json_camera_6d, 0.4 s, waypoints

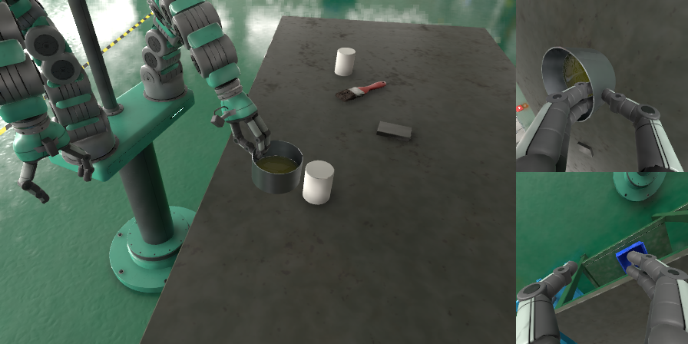R -406 26 740, 1 74 67, 63 -52 57, 71, tips 0 -44 145, 12 44 147, -12 44 147. L -3 -50 856, 39 85 37, -70 1 71, 0, tips 0 7 142, 12 -9 146, -12 -9 145. Camera 707, 0 -75 -66
{"right": {"position": [-0.406, 0.026, 0.740], "rotation": [-0.776, -0.417, 0.473, 0.630, -0.523, 0.574], "gripper": 0.071, "thumb": [0.000, -0.044, 0.145], "index": [0.012, 0.044, 0.147], "middle": [-0.012, 0.044, 0.147]}, "left": {"position": [-0.003, -0.050, 0.856], "rotation": [-0.599, 0.533, -0.598, -0.700, 0.013, 0.714], "gripper": 0.000, "thumb": [0.000, 0.007, 0.142], "index": [0.012, -0.009, 0.146], "middle": [-0.012, -0.009, 0.145]}}

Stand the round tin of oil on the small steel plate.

{"right": {"position": [-0.406, 0.026, 0.740], "rotation": [-0.776, -0.417, 0.473, 0.630, -0.523, 0.574], "gripper": 0.071, "thumb": [0.000, -0.045, 0.146], "index": [0.012, 0.044, 0.147], "middle": [-0.012, 0.044, 0.147]}, "left": {"position": [0.108, -0.125, 0.932], "rotation": [-0.584, 0.540, -0.605, -0.708, 0.024, 0.705], "gripper": 0.000, "thumb": [0.000, -0.014, 0.131], "index": [0.012, 0.013, 0.134], "middle": [-0.012, 0.013, 0.134]}}
